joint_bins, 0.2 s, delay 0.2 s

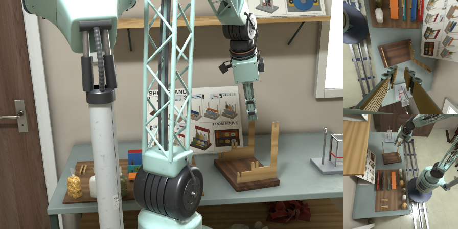R joints 73 1 131 0 27 -115, 186 -528 276, 10 -34 -93, 65 -69 32, 27. Torso joints 16. Base. Camera -737 634 743, 73 -62 -31, -65 -76 -3

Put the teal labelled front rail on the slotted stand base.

128 128 128 128 128 127 39 128 115 112 139
